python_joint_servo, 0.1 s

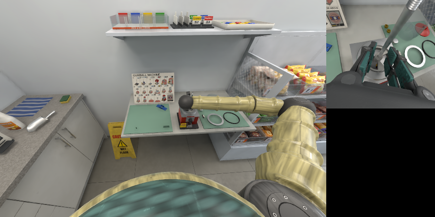R joints 82 64 85 128 35 95 106, 691 -373 187, 54 -47 -69, -66 -75 0, 30. Torso joints 769. Base. Head -14 44. Camera 130 -21 762, 70 -17 -70, -24 -97 0
arm.servo_j([1.428, 1.123, 1.486, 2.226, 0.616, 1.666, 1.851])
arm.gripper.move(0.030)
torso.move(0.769)
base.move(0.000, 0.000, 0.000)
head.move(-0.242, 0.768)

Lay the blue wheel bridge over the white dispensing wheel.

arm.servo_j([1.445, 1.105, 1.507, 2.268, 0.648, 1.729, 1.869])
arm.gripper.move(0.050)
